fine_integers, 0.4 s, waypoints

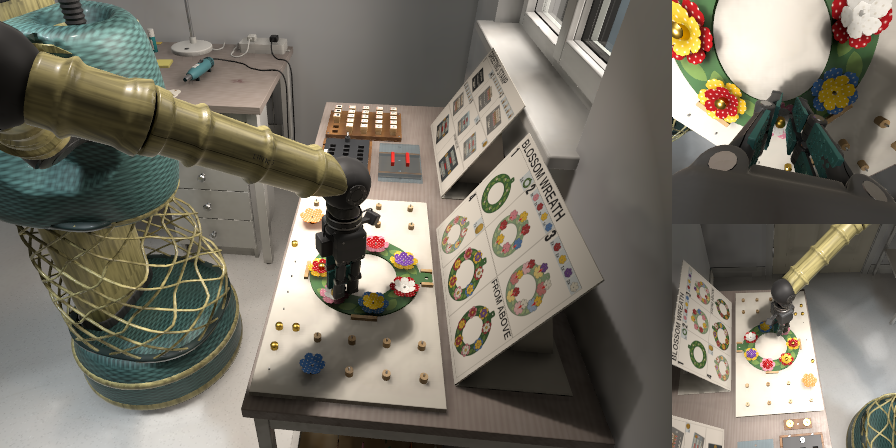R 728 -307 47, 0 0 -100, 60 -80 0, 18. Camera 856 -939 694, -17 77 -61, 98 22 0
72805,-30654,4669,29766,9993,-58,1794

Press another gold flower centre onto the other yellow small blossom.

72528,-31117,6055,29769,9990,-46,1854
